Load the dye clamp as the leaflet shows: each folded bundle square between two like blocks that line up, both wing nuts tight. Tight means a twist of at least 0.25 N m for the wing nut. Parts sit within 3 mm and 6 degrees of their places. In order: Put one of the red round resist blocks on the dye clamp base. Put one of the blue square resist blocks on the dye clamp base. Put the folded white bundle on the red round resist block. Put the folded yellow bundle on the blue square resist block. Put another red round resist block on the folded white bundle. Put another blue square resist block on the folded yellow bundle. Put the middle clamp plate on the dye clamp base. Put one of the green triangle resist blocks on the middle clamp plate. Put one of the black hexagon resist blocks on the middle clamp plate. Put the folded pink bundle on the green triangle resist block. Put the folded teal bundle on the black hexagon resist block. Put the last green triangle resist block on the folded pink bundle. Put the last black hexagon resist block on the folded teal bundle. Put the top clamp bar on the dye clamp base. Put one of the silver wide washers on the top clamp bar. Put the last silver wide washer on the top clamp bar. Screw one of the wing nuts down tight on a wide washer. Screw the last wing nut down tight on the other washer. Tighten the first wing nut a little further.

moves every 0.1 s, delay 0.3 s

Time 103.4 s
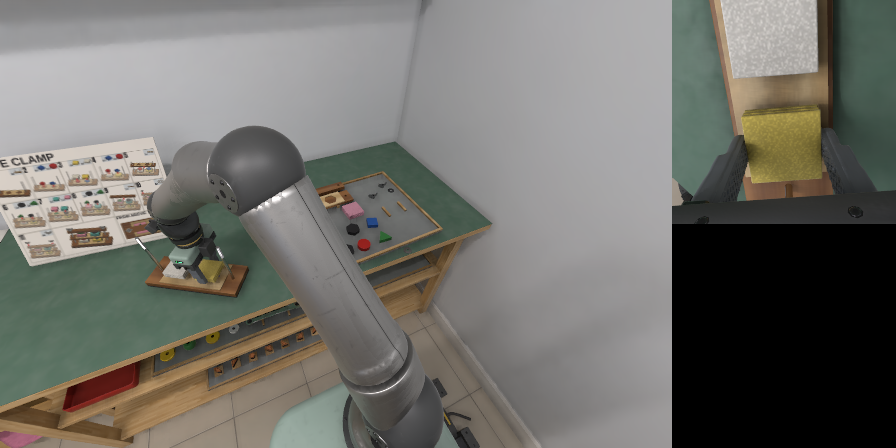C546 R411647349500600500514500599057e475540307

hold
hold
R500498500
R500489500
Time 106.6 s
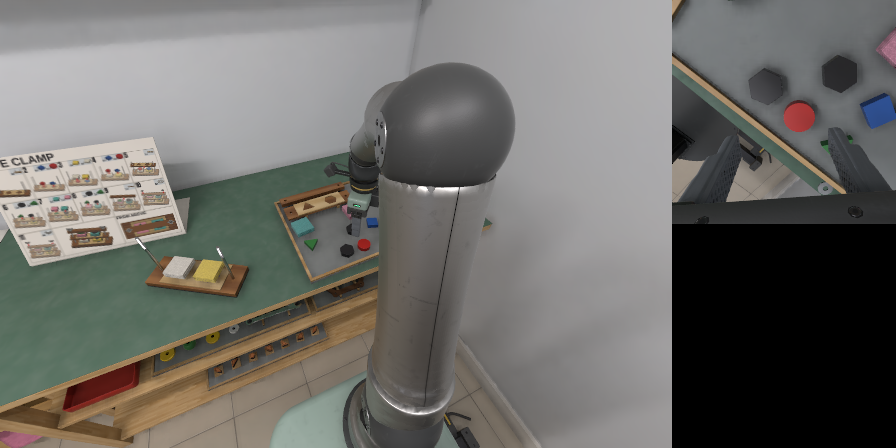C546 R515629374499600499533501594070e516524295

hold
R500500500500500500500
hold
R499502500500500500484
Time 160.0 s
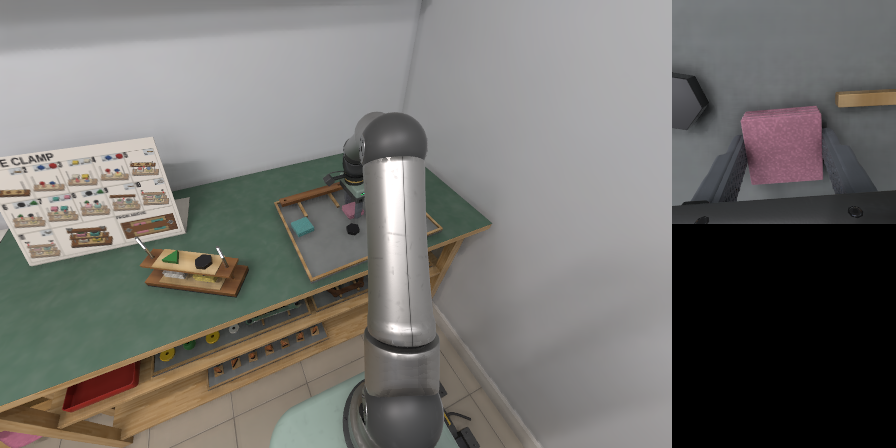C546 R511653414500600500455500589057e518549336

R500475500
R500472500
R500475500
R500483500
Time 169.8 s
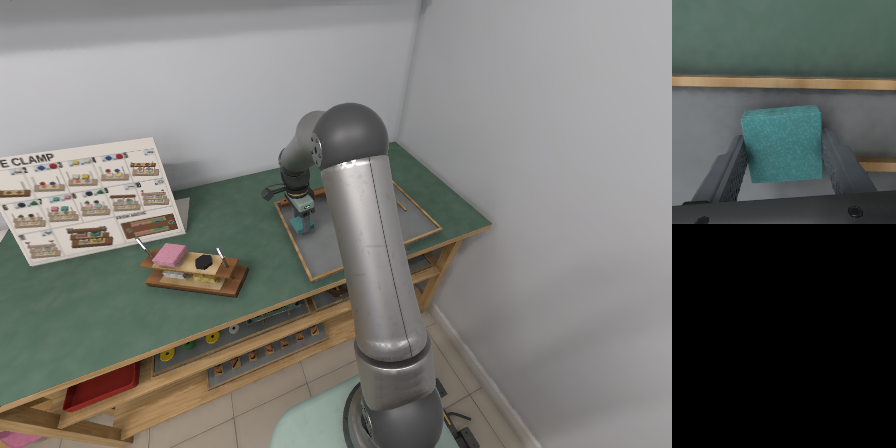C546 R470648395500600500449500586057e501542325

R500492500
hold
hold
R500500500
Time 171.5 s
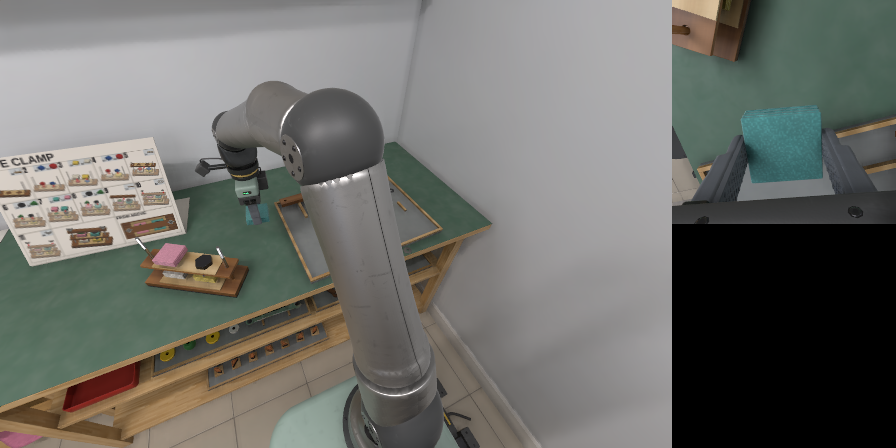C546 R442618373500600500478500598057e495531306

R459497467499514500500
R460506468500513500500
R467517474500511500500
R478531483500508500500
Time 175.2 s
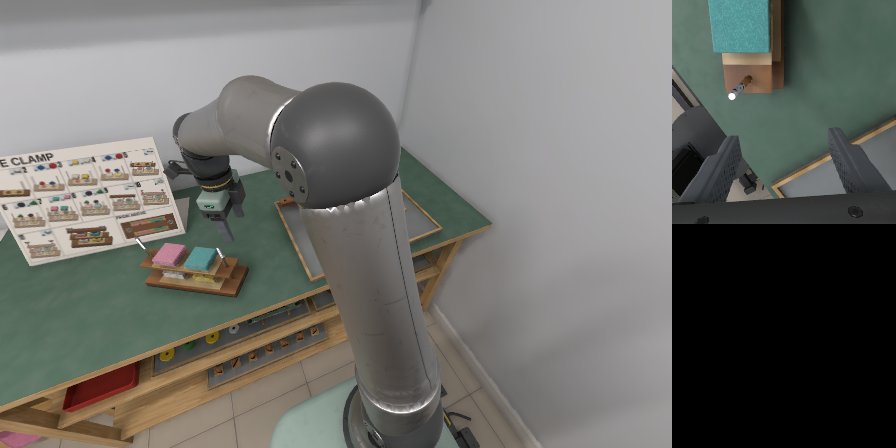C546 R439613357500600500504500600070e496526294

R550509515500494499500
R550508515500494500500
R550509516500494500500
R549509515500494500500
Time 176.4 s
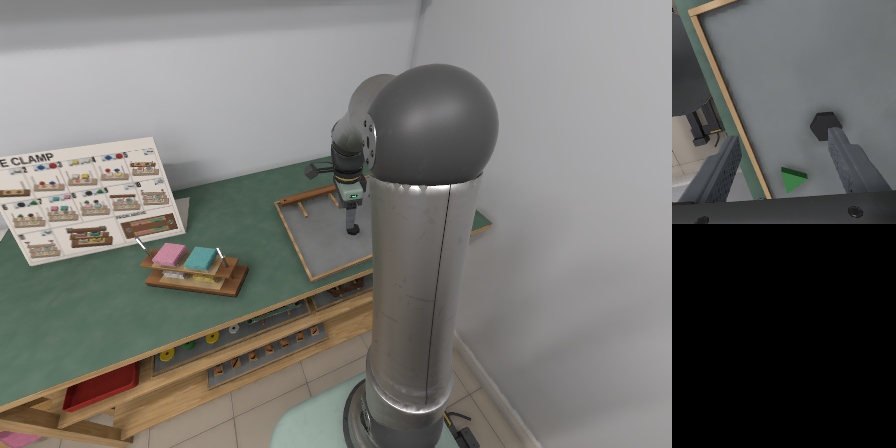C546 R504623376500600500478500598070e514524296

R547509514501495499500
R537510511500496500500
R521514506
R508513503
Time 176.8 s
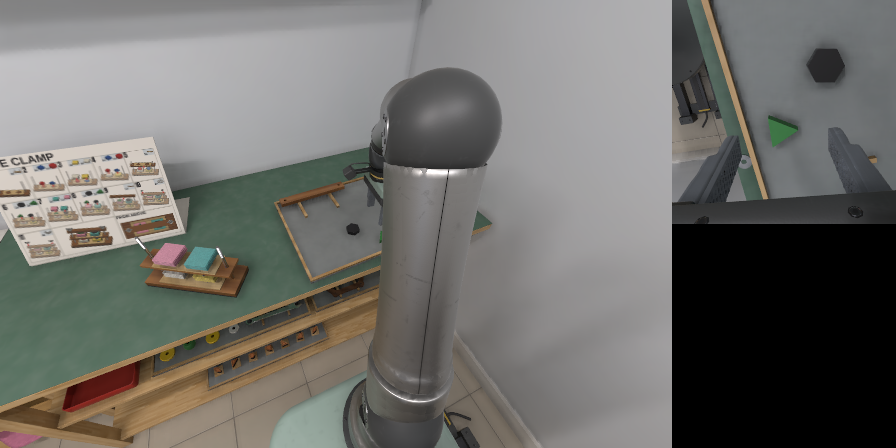C546 R526628383500600500470500595070e519526303

R502507501
hold
hold
R500499500
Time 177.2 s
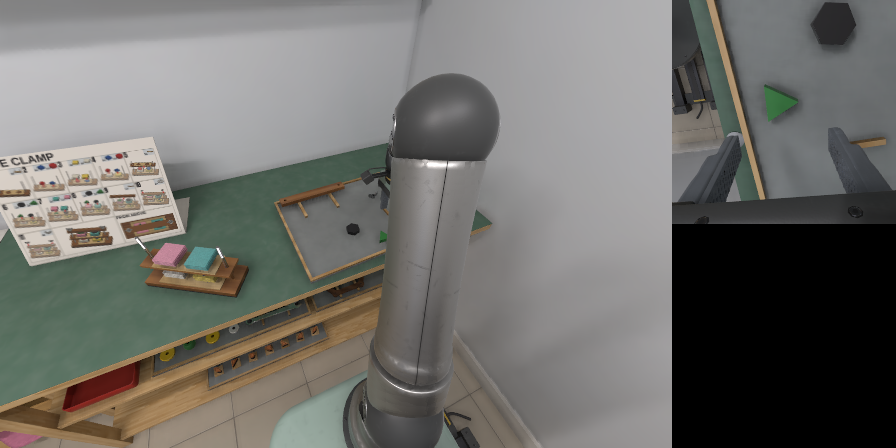C546 R537633386500600500466500594070e522529309

hold
R500502500500500500481
R497512499
R495523497
R494533497e495507513
R495538497
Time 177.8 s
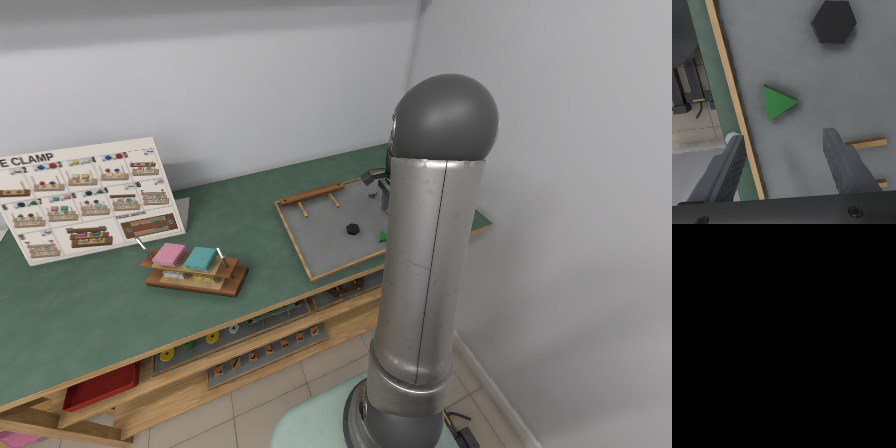C546 R537634386500600500466500594051e522529310

R496533499
R499523499
R500512499
hold
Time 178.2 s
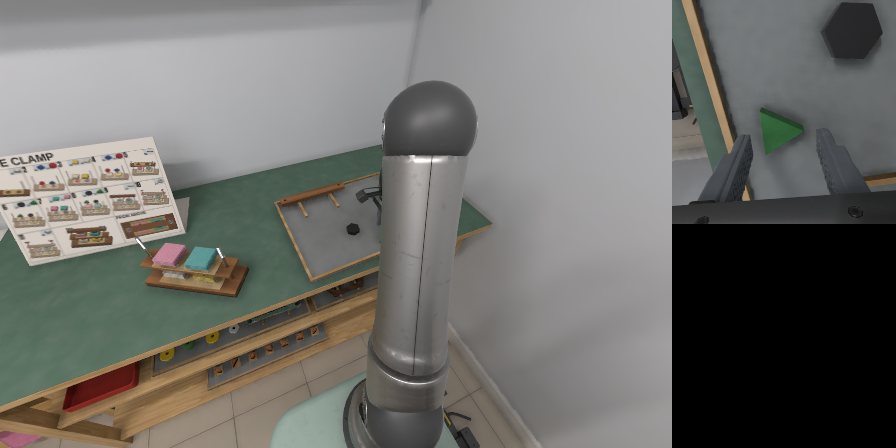C546 R534649385500600499466501594051e521532315

hold
hold
R500500500500500500477
hold
hold
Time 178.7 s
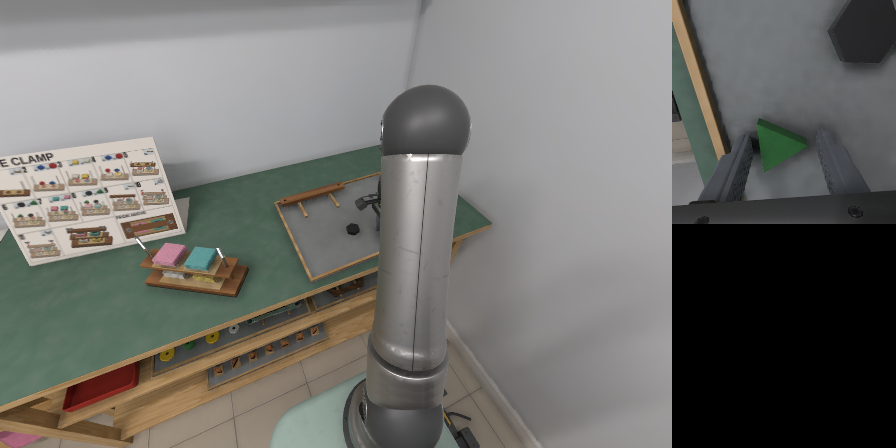C546 R534653385500600500466500594051e521534319

hold
R500495500
R500487500
R500478500
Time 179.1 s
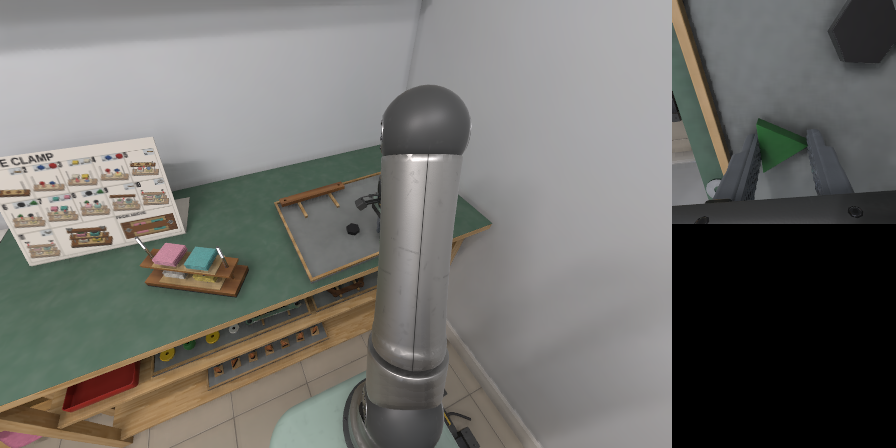C546 R534653385500600500466500594036e521534319

R500472500
R500473500
R500479500
R500487500
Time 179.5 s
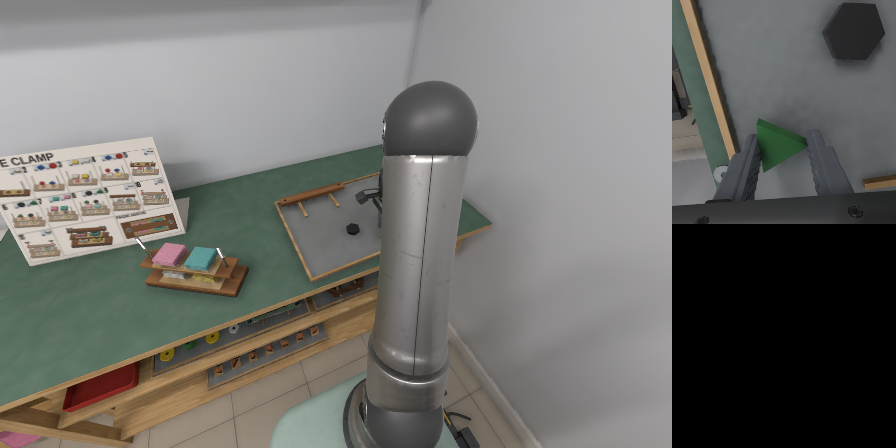C546 R534646385500600500466500594036e521533316

hold
hold
hold
hold
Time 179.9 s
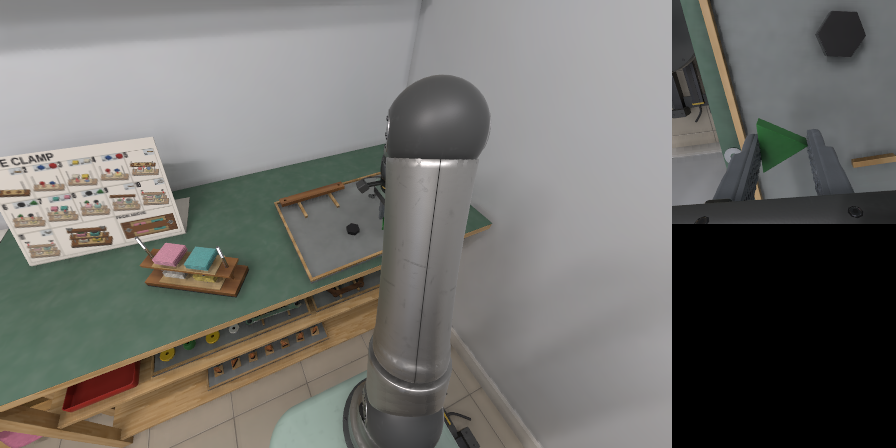C546 R534638385500600500466500594036e521530311

R489497498500501500500
R477493495500502500500
R465490492501503499500
R457488490500504500500
R452486489500505500500
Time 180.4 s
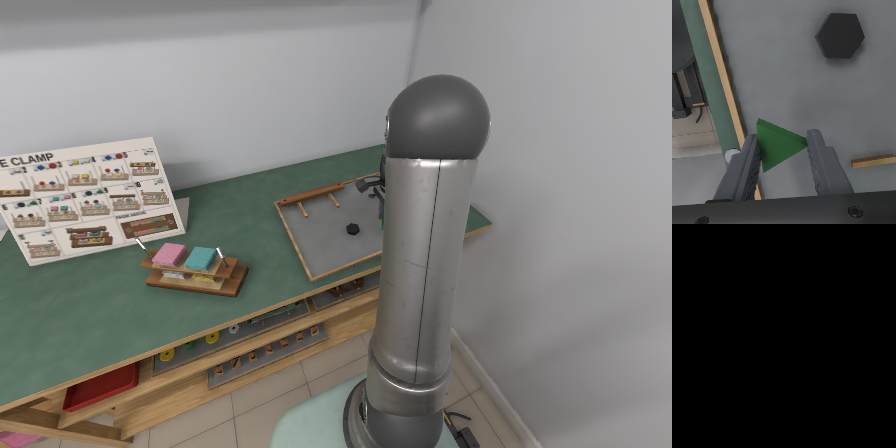C546 R532638384500600500467500594036e520529310

R452486489500505500500
R452486489500505500500
R452486489499505501500
R451486489499504501500
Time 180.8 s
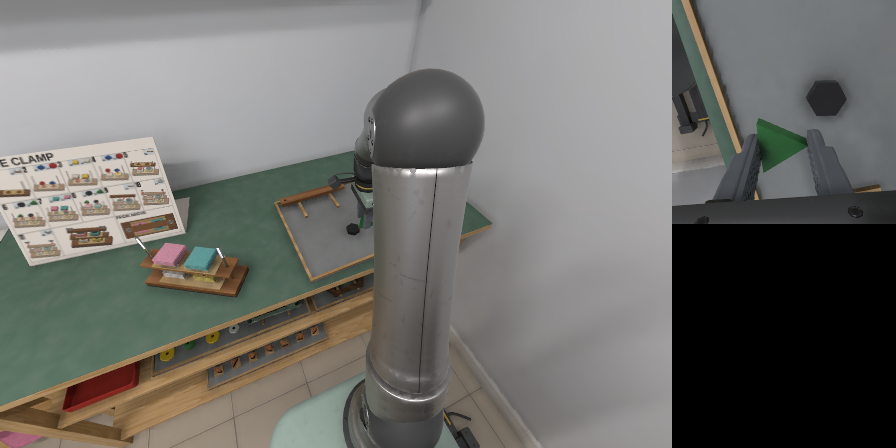C546 R514633380500600500473500596036e515526303

R451487489500504500500
R451487489500505500500
R452486489500505500500
R452486489500504500500
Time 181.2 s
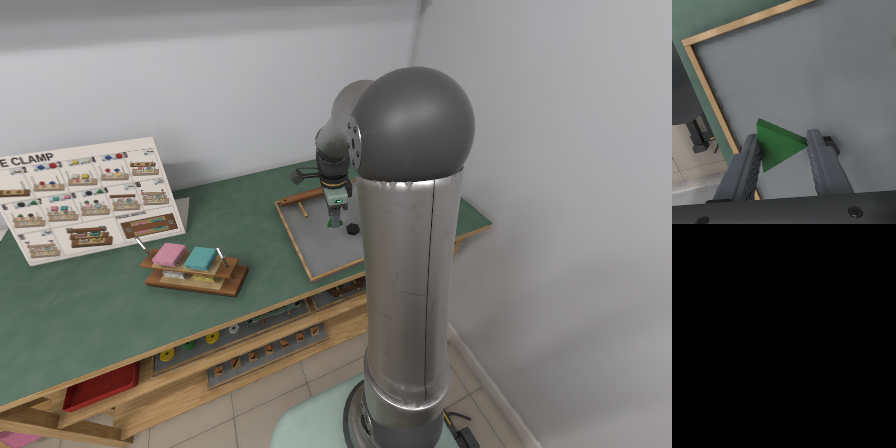C546 R492626376500600500480500598036e510525298

R452486489500505500500
R451487489500505501500
R451488489500504501500
R451489489500505500500
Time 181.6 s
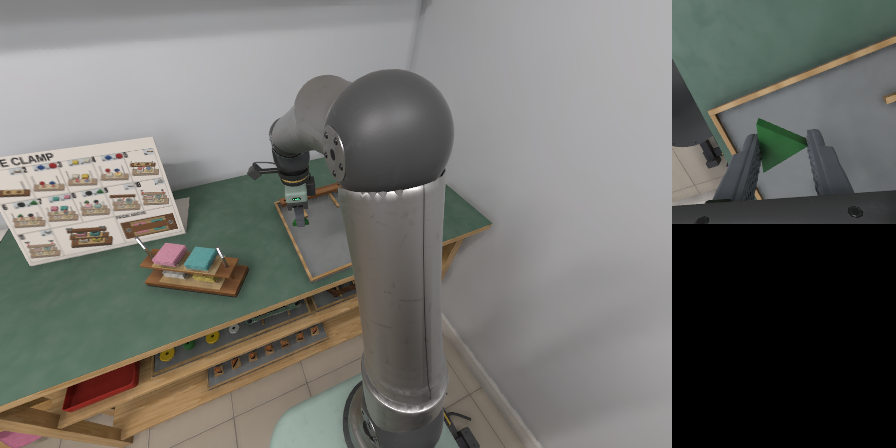C546 R471620371501600500487500599036e505525296

R450491489500505500500
R451493488500504500500e477507504
R450494488500505500500
R450496489500505500500
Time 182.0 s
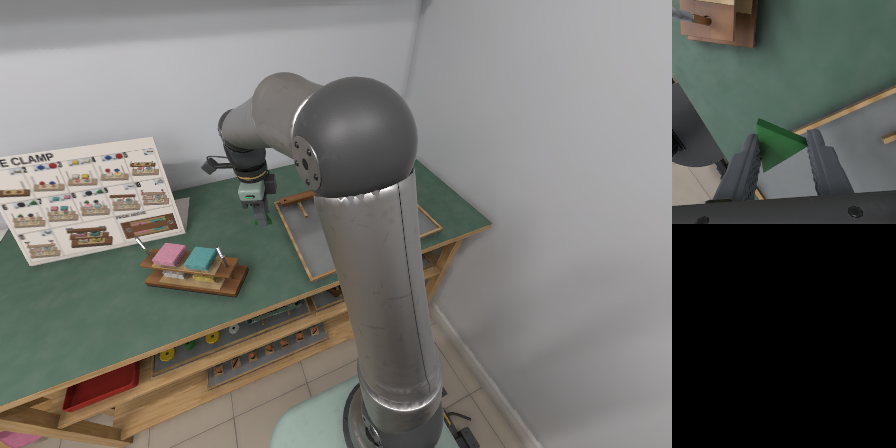C546 R449614366500600500495500600036e499526297

R450498489500505501500
R450500489500505501500
R450501489500505500500
R450502489500504500500
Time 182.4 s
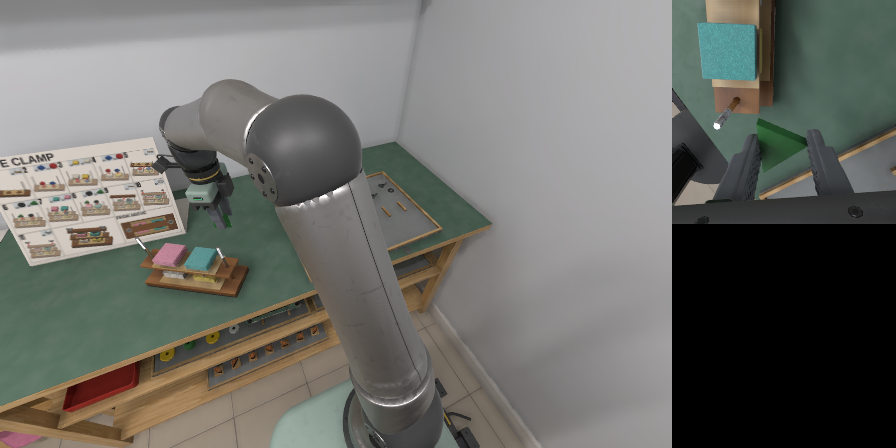C546 R426612361501600500502500600036e488531299

R452505488500504501500
R461516491500504501500
R471527494500503500500
R484527497
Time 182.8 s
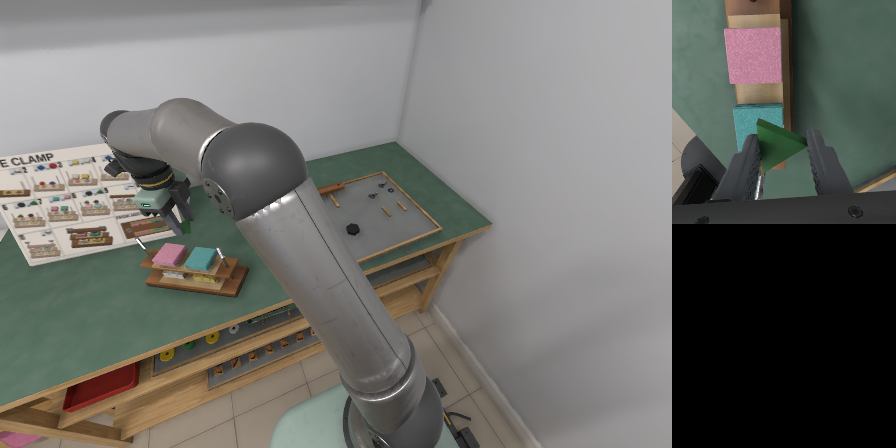C546 R404612356501600500510500600036e475538303

R495521499
R500511500
hold
hold
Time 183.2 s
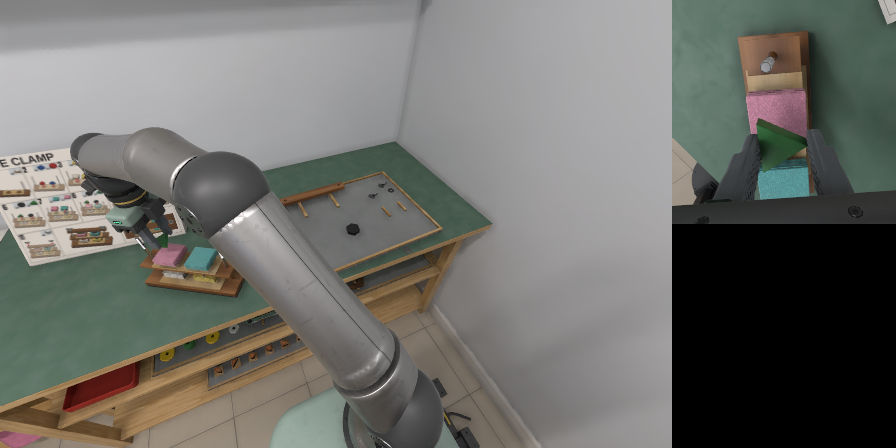C546 R390621353501600500514500599036e465547305

hold
hold
R501506499500501500500
R501512499
R500513500
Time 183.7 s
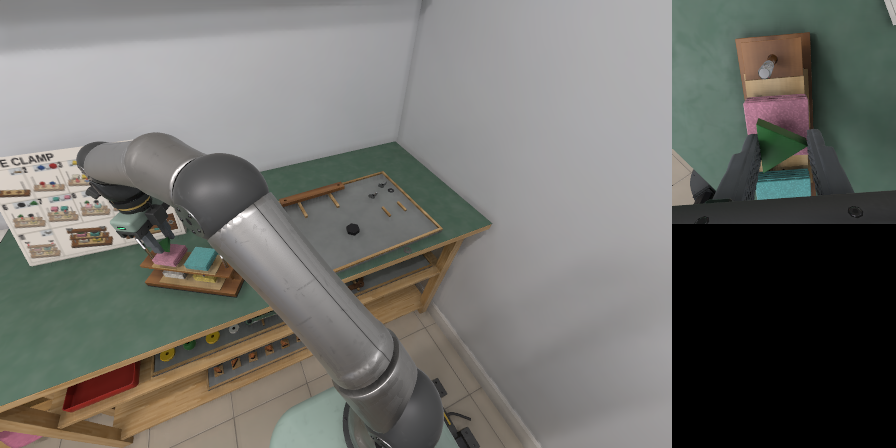C546 R390624353501600500514500599036e464547305

R500510501
R500505500
hold
hold
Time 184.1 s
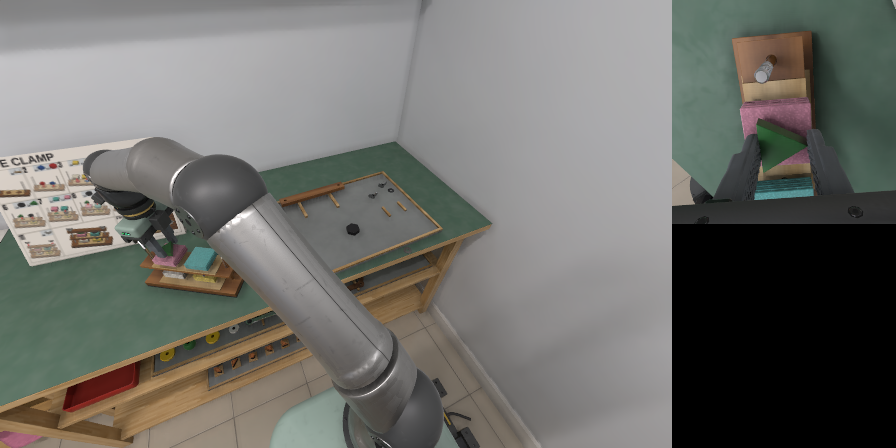C546 R390629353501600500515500599036e464548306

R500501500
hold
hold
R500502500
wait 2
R501502500500500500514
R501502500500500500513
R500501500
hold
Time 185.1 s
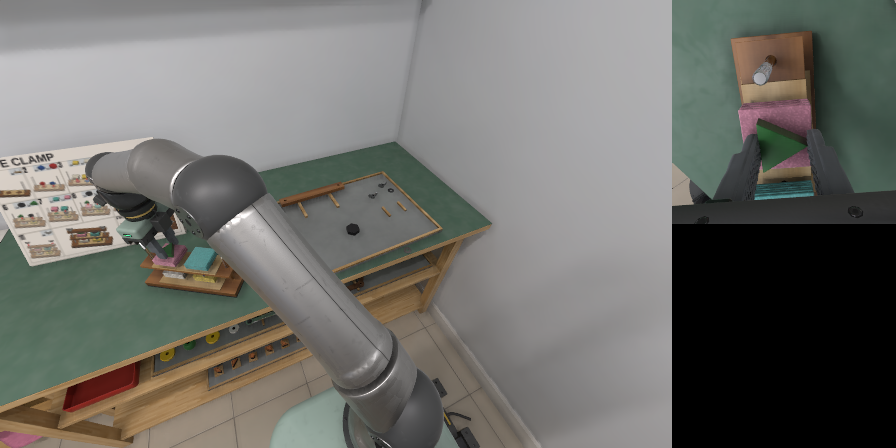C546 R390630353500600500515500599036e464548306

R500493500
R500483500
R505472501
R513464504500501500500
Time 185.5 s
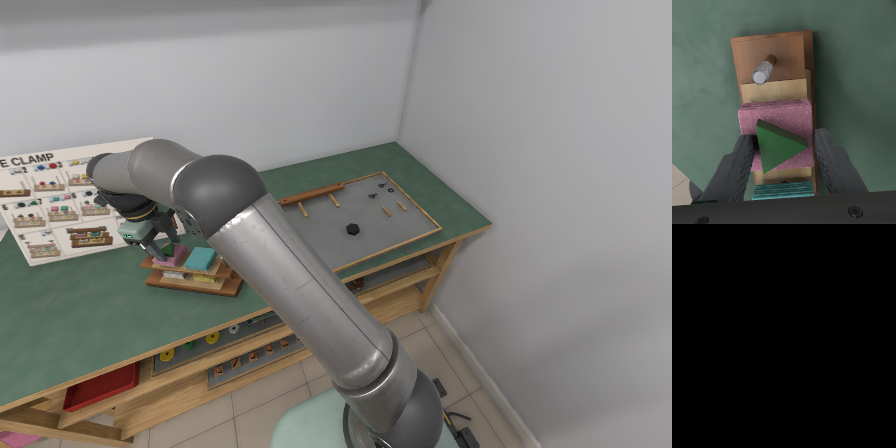C546 R391630353500600500515500599049e464548306

R525466508
R538480513500501500500
R546491515500502500500
R548497515
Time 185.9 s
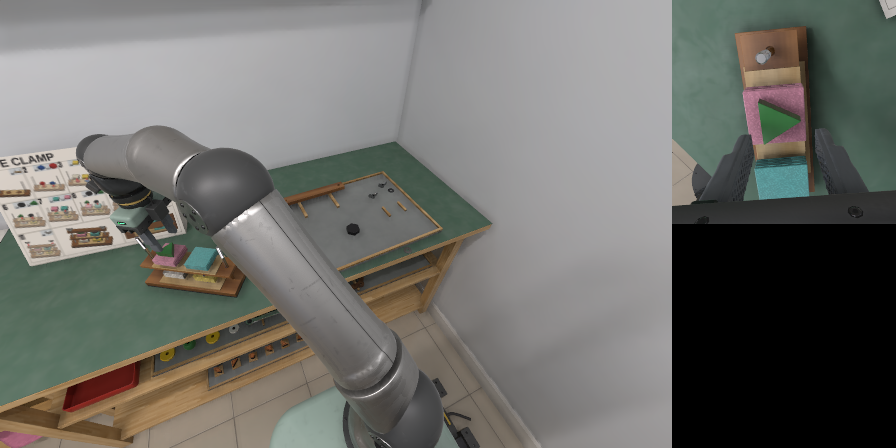C546 R393619354500600500516500599049e467544304

R549500515500501500500
R549501516500502500500
R549501516500502499500
R549503516500502499500
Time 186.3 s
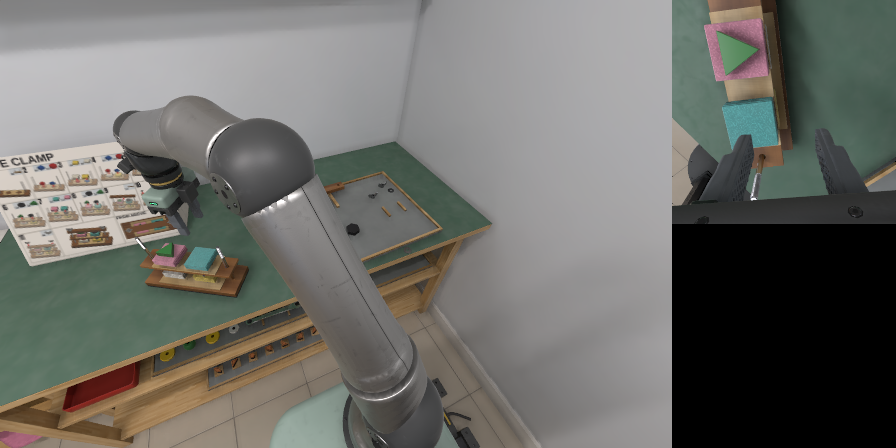C546 R412613360500600500518500598049e480535302

R548505516
R548506515500501500500e516493495
R548507515500502500500
R548508515
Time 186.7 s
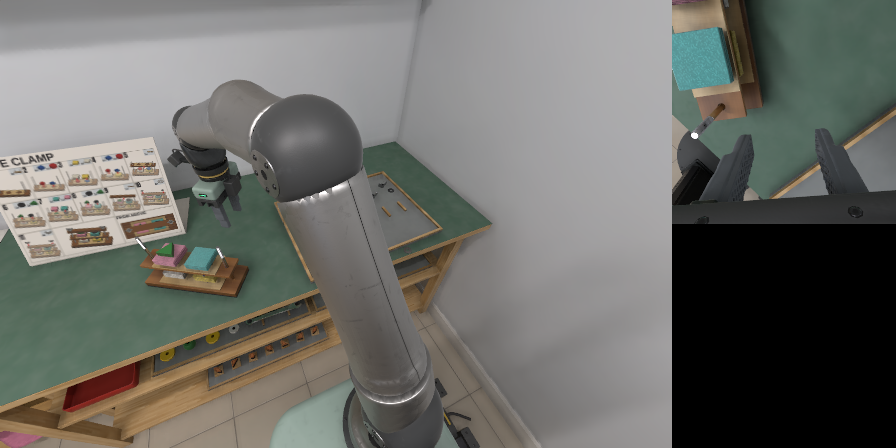C546 R434614367500600500520500598049e491530301

R548510516500501500500
R547511515500502500500
R547510515
R548510515500501499500
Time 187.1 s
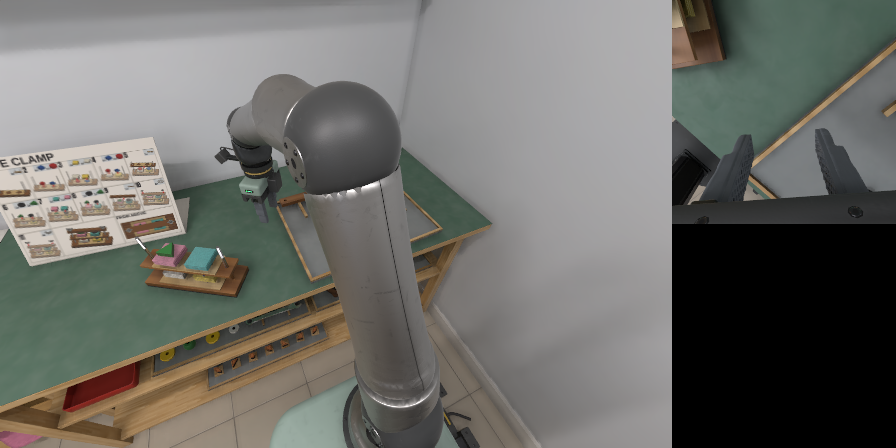C546 R456617373500600500522500597049e498527299

R548511515500502499500
R547511515500502500500
R547511516500502500500
R548511515
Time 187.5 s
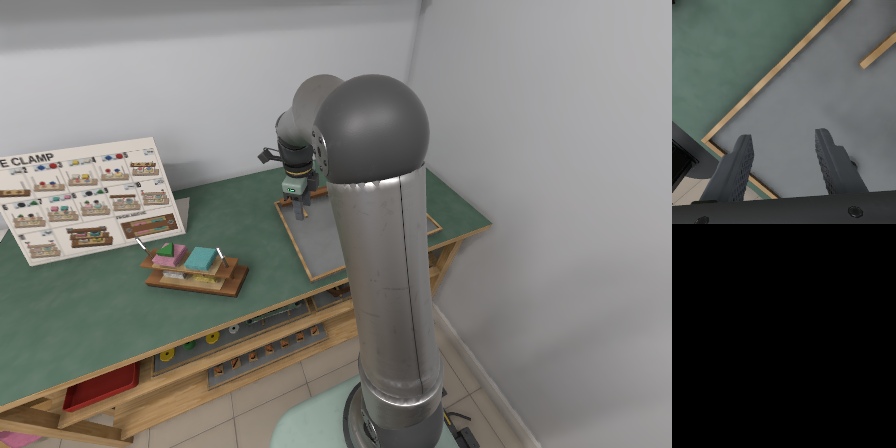C546 R477622380500600500525500597049e504527301

R546511515500501500500
R544510514500502500500
R534512511
R519515506
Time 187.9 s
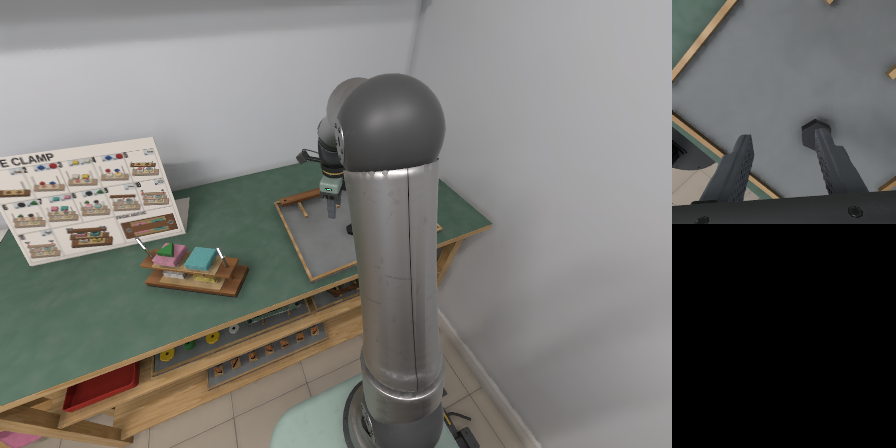C546 R499627387500600500527500596049e509528306

R508513502
R502506501
hold
hold
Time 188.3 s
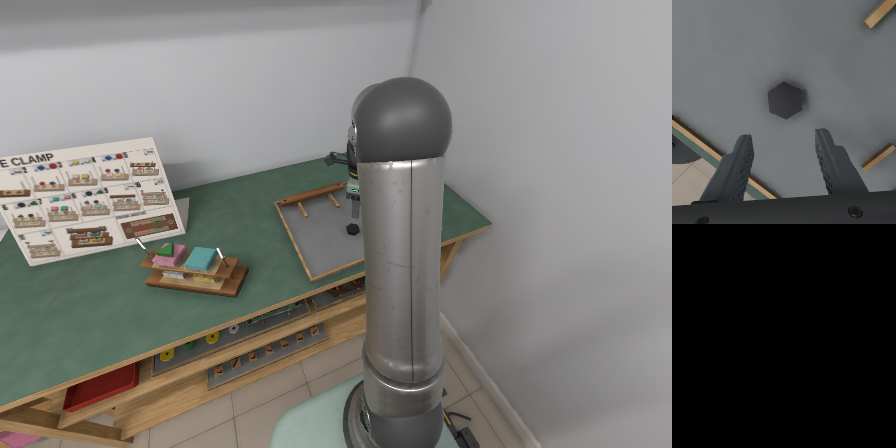C546 R513632391500600500529500596049e513531312

hold
hold
hold
R500499500
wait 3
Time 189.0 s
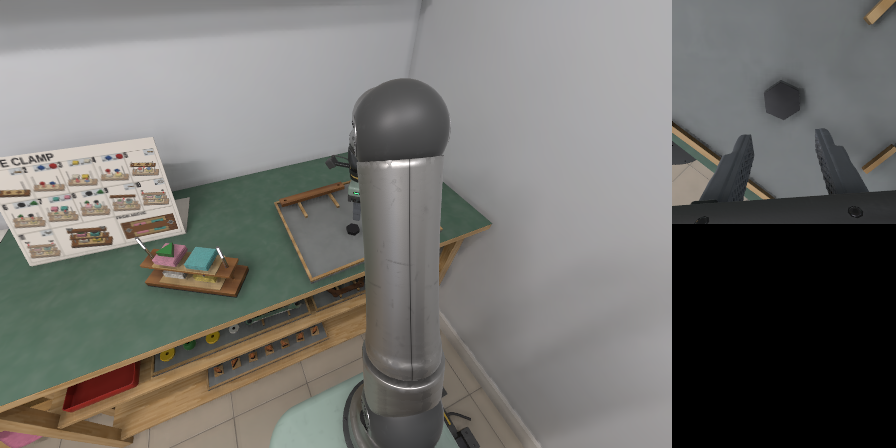C546 R514634391500600500529500596049e513531312

R497511500500501500503
R493524501
R492534502
R493538502
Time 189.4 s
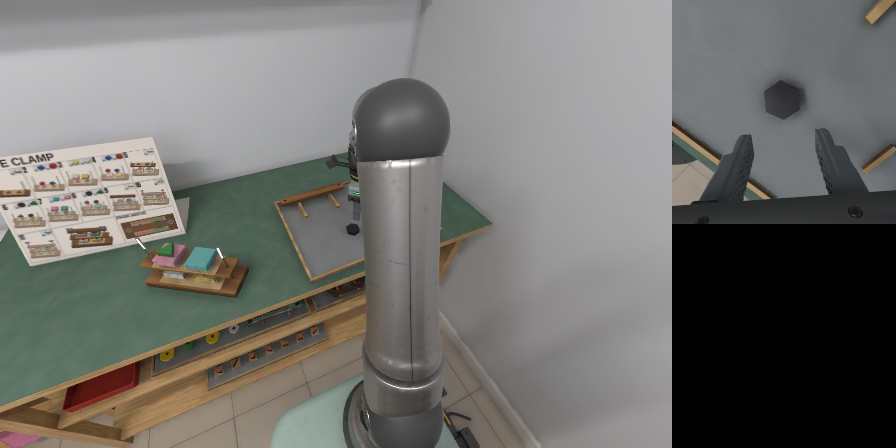C546 R514634391500600500529500596049e513531312

R496533501
R499523500
R500511499
R500503500
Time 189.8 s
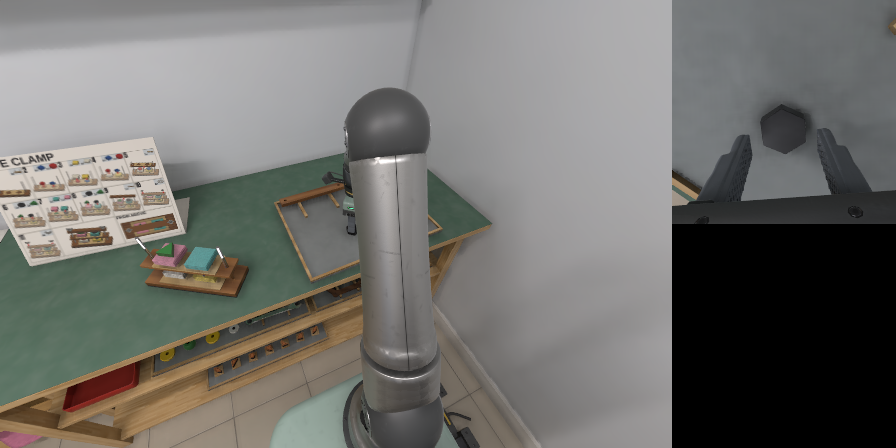C546 R511649392500600500530500596052e511535319

hold
hold
R500500500500500500477
hold
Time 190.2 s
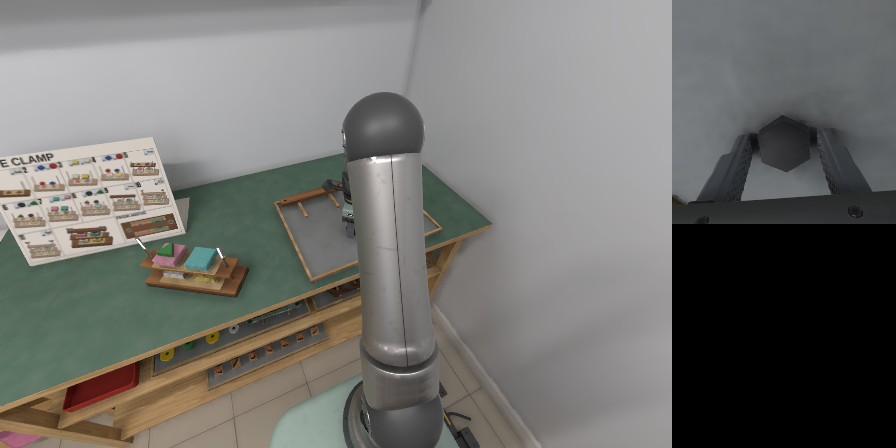C546 R511654392500600500529500596052e510537322

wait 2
R500499500
R500491500
R500482500
R500475500
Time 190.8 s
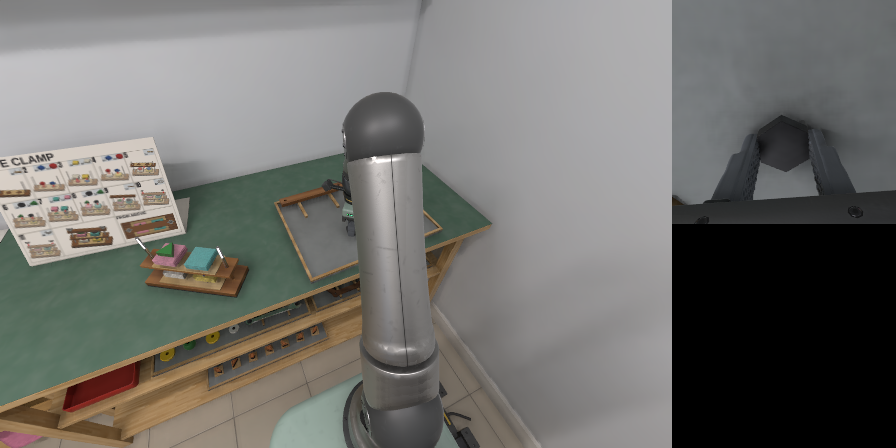C546 R511654392500600500529500596038e510537322

R500472500
R500475500
R500483500
R500492500
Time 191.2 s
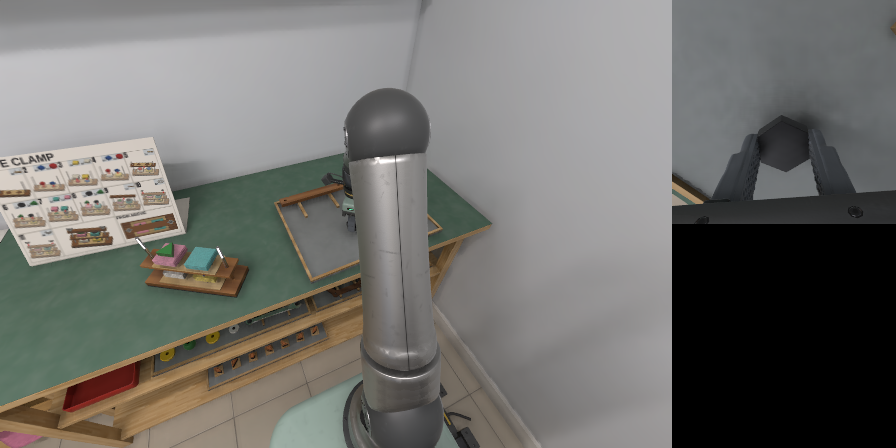C546 R511648392500600500530500596038e511535319

hold
hold
hold
R490496496
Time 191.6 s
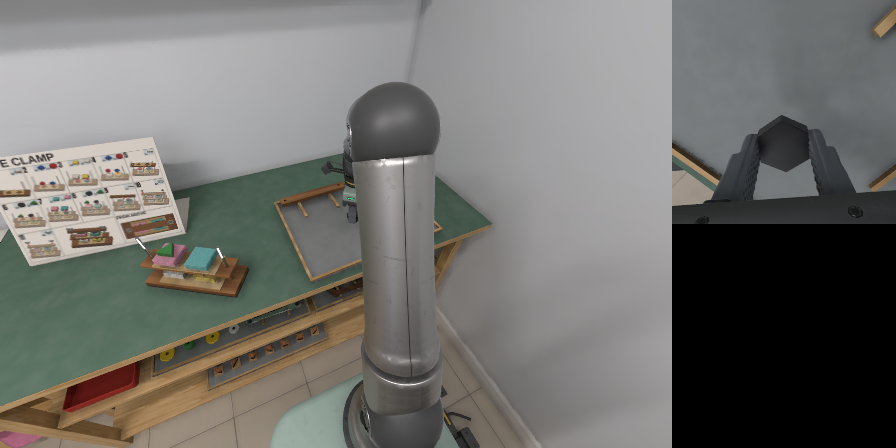C546 R511639392500600500529500596038e511533315

R479492491500499500500e490495489
R469488486
R462486483500498500500
R458484481500498500500
R457484480500498500500
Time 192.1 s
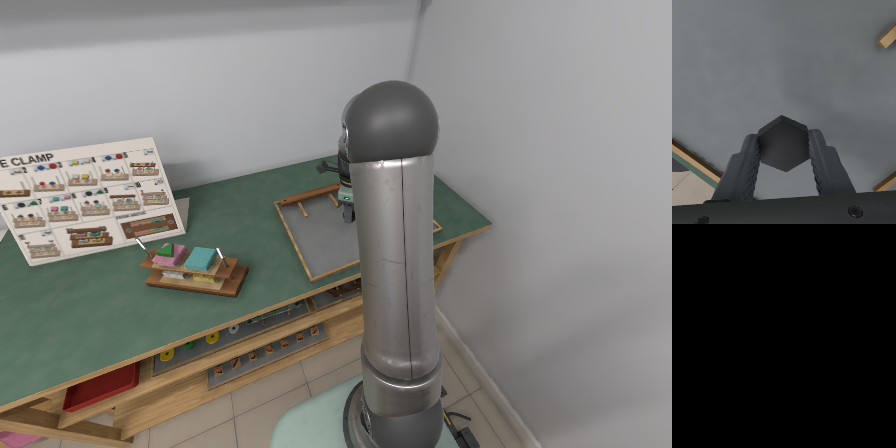C546 R506637390500600500529500596038e509531313

R456484480500498500500
R456484481500498500500
R456484481499498500500
R457483481499498500500
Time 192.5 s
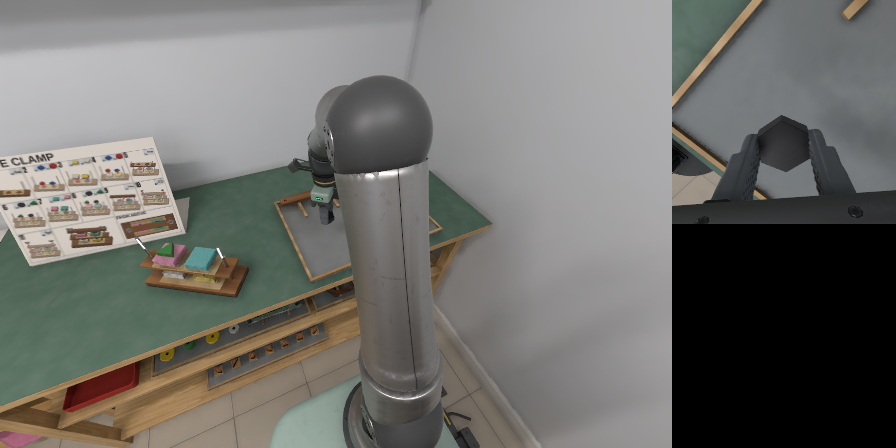C546 R488630382500600501526499596038e505528304

R457484480500498500500
R456484480500498500500
R456484481500498500500
R457485481500498501500
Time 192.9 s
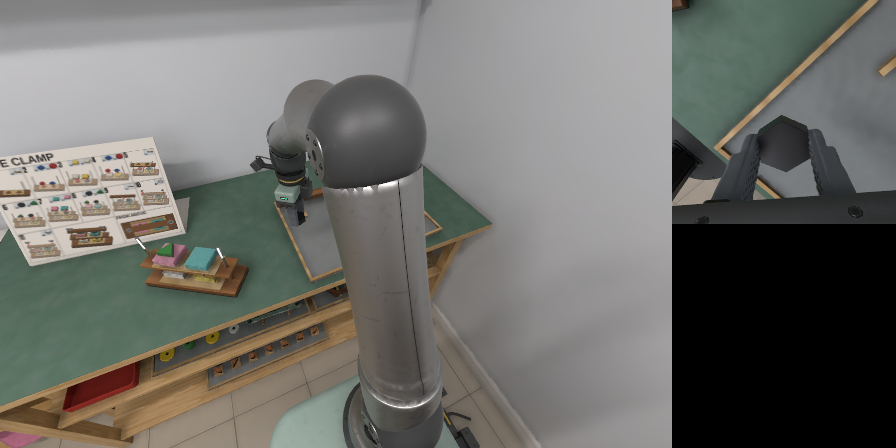C546 R468623374500600500523500597038e502526299

R456487480500498501500
R455490480500498500500
R454493480500498500500
R455496480500498500500
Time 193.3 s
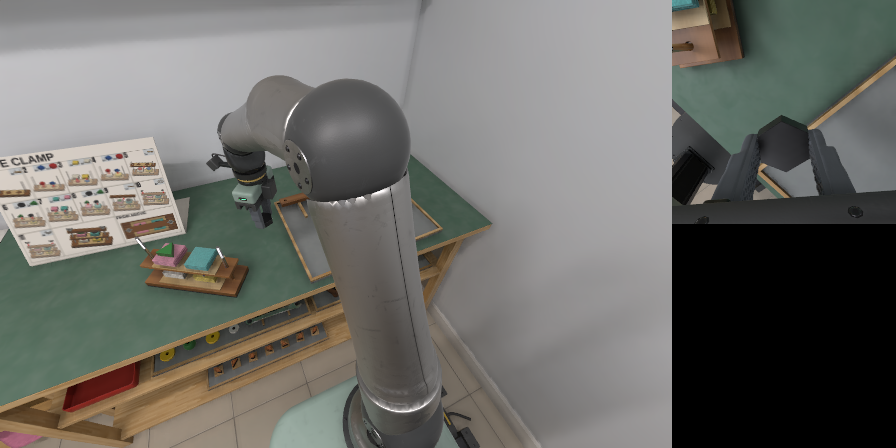C546 R451616366501600500521499598038e498526295

R455499480500498500500
R456505480500498500500
R464516484500498501500
R474526489
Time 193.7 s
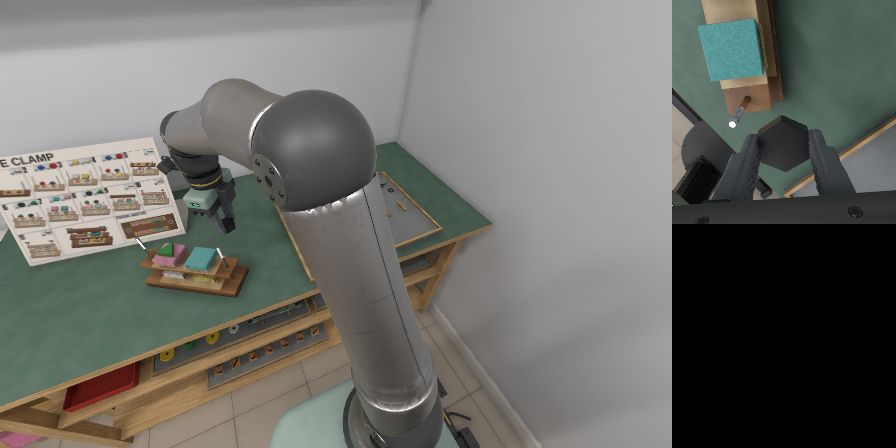C546 R428612356501600501517499598038e491528296

R487526494
R496520498500499500500
R500511500
hold
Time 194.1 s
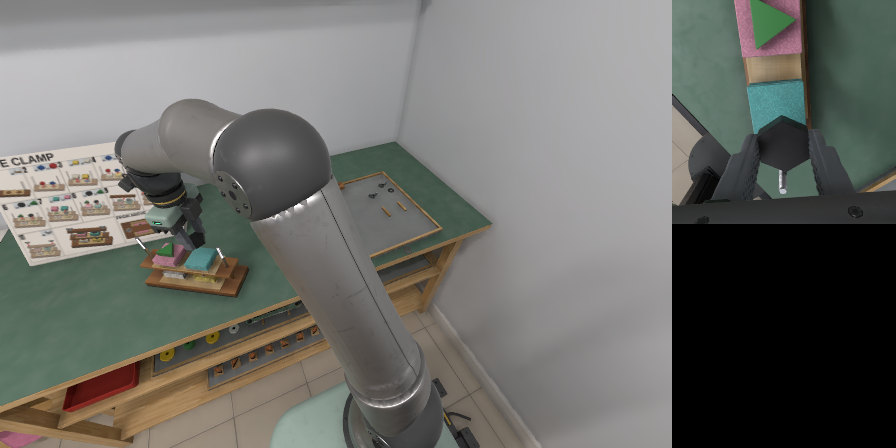C546 R412619349500600500515499599038e482533298

hold
hold
R500506500
R500512500
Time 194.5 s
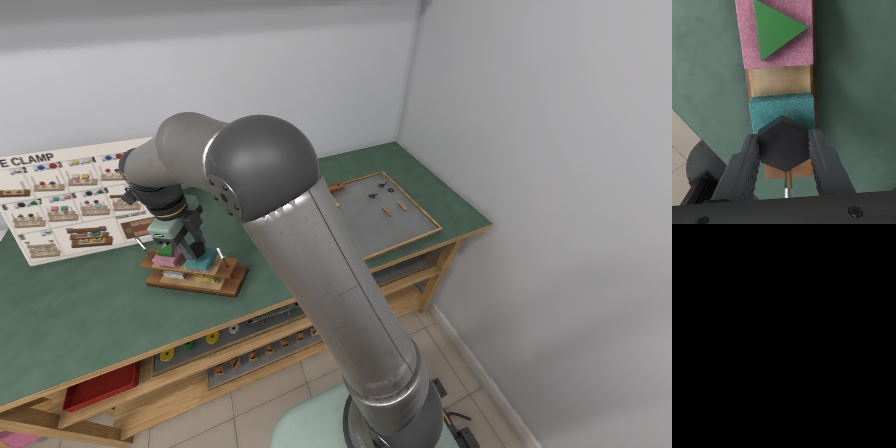C546 R411624349500600500514500599038e480534299

R500513500
R500509500
R500505500
hold
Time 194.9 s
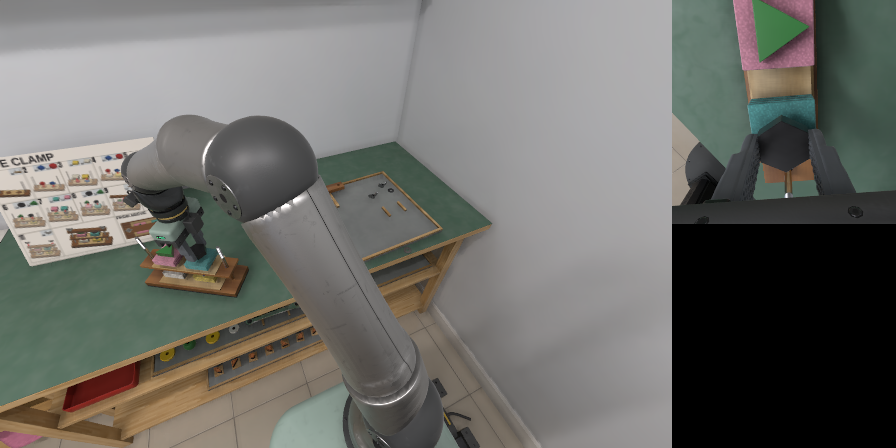C546 R411626349500600501514499599038e479534299

hold
R500501500500500500514
R500501500500500500513
hold
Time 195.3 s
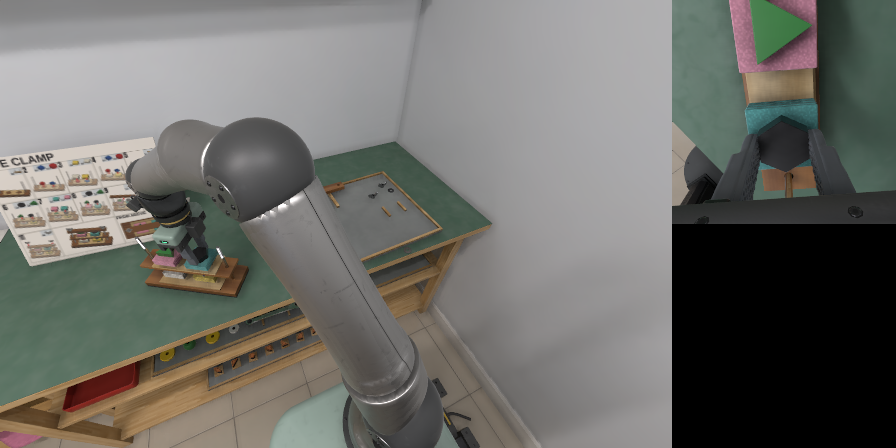C546 R411629349500600500514499599038e479535300

hold
R500498500
R500488501
R501477502
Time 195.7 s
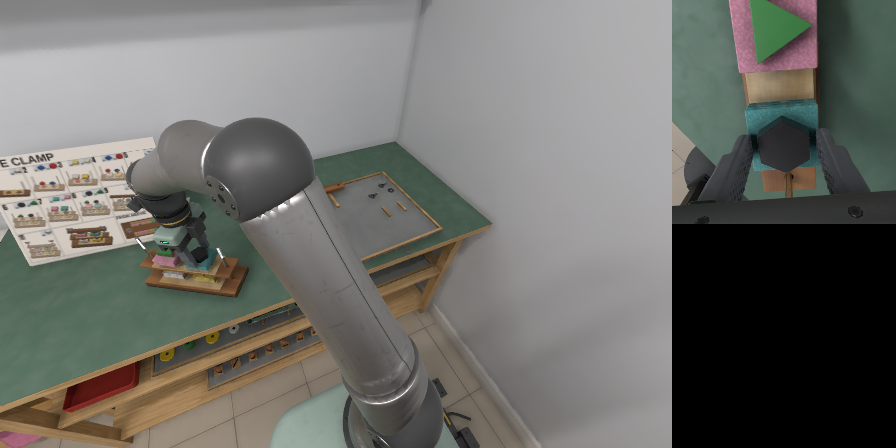C546 R411630349500600500514500599051e479535300

R506468508500499500500
R512464516500497500500
R520475527500495500500
R527489535500493500500
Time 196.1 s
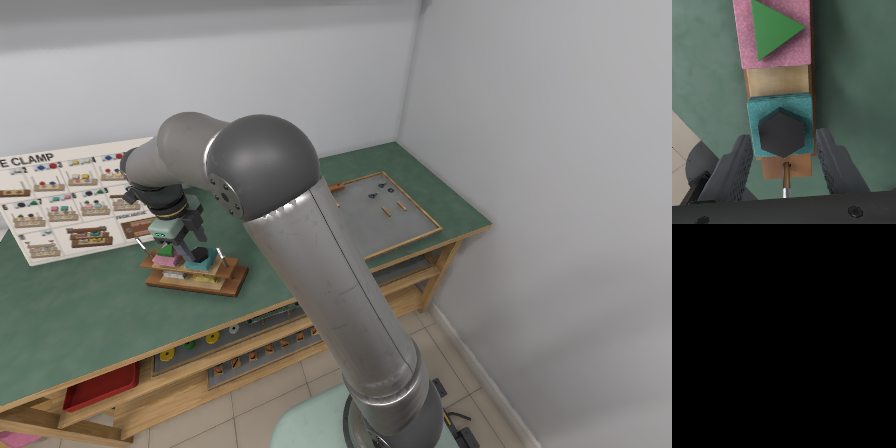C546 R412623349500600500514499599051e480534299

R530498540500492500500e506503513
R530501541500492500500
R530503540500492500500
R531502541500492500500
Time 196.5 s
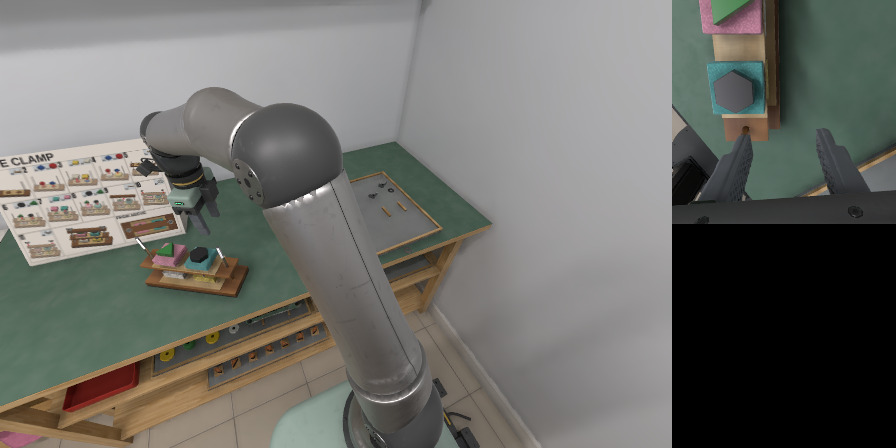C546 R422613362500600501505499600051e485532301

R531502541500493499500
R530503541500493499500
R530503540500492500500
R531502541500492500500
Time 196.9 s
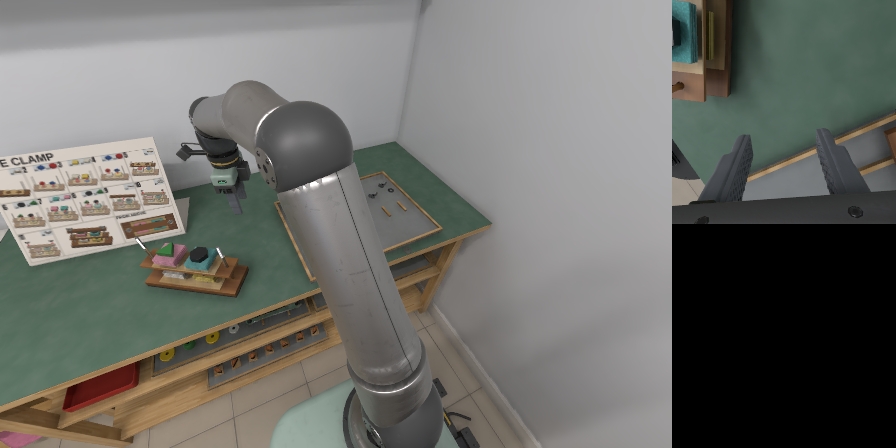C546 R435614381500600500493500600051e488535309

R531502541501492500500
R530503541501492500500
R530502540500493500500
R530503540500493500500
